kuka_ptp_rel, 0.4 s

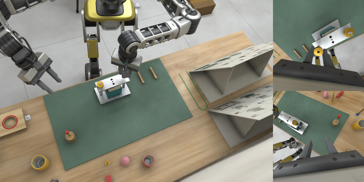R joints 93 58 -73 88 -74 82 -28, 525 -250 190, 27 45 -85, 86 -51 0, 44. L joints 100 16 -86 82 -80 99 42, 462 28 147, -2 -1 -100, -42 -91 1, 28. Torso joints 323. Base. Camera 949 -64 959, -44 14 -89, 12 99 10

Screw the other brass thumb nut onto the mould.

R: PTP_REL {A1 0.00, A2 -0.03, A3 -0.01, A4 -0.06, A5 0.00, A6 0.00, A7 -0.02}
L: PTP_REL {A1 -0.44, A2 0.39, A3 -0.41, A4 1.59, A5 -1.16, A6 -1.14, A7 0.57}
L: GRIP(18.4)
